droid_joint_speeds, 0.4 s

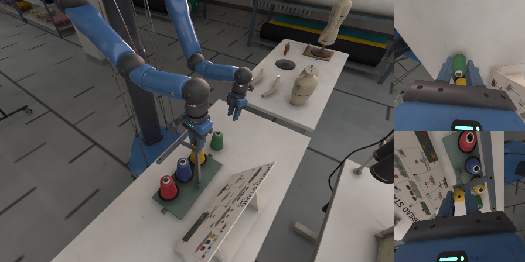R joints -14 58 47 0 -105 -87, 704 -57 326, 0 0 -100, -98 -20 0, 27. L joints 7 22 86 5 -110 -101, 558 255 183, -1 -9 -100, 100 -9 0, 34. Torso joints 759. Base. Camera 1089 -301 884, -57 36 -74, 55 84 -1

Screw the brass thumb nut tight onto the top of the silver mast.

[0.01, -0.01, -0.04, 0.03, 0.05, -0.01, 0.83, 0.00, 0.00, 0.00, 0.00, 0.00, 0.00, 0.64, 0.000, 0.000, 0.000, 0.000]
